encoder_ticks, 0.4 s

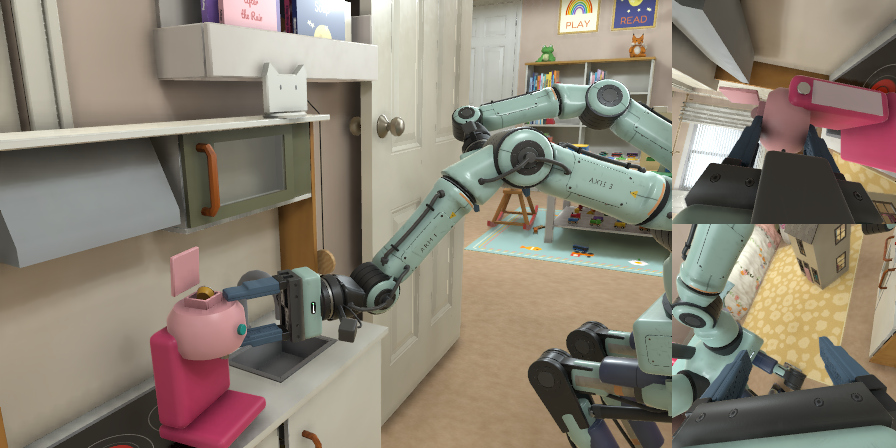R joints -35 44 4 61 22 92 94, 281 177 253, -65 44 -62, 72 63 -30, 94. L joints 37 39 -17 75 31 -48 -103, 346 792 167, 31 95 0, -1 0 -100, 58. Torso joints 25. Camera -236 1169 464, 69 -68 -24, -71 -71 -2
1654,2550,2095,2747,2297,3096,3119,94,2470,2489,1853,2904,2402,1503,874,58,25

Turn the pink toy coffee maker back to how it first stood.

1654,2549,2095,2748,2297,3096,3119,94,2444,2554,1870,2782,2650,1464,671,48,24
